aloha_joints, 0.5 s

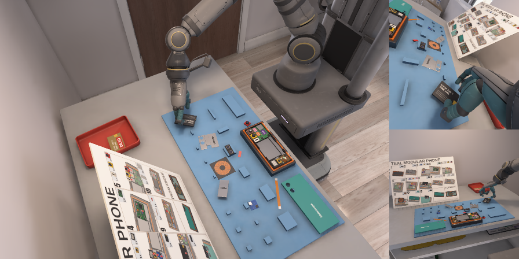R joints 49 28 48 99 18 47 -65, 506 30 855, -10 8 -99, 65 76 -1, 27, tips 13 12 91, 13 66 92, 5 36 62. Torso joints 410. Base. Camera 684 509 1490, -23 -54 -81, -89 45 -4
[0.854, 0.493, 0.837, 1.720, 0.317, 0.822, -1.140, 0.34, 0.013, 0.012, 0.091, 0.013, 0.066, 0.092, 0.005, 0.036, 0.062, 0.410, 0.000, 0.000, 0.000]

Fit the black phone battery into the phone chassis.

[0.855, 0.532, 0.834, 1.749, 0.315, 0.769, -1.180, 0.34, 0.013, 0.012, 0.091, 0.013, 0.066, 0.092, 0.005, 0.036, 0.062, 0.410, 0.000, 0.000, 0.000]
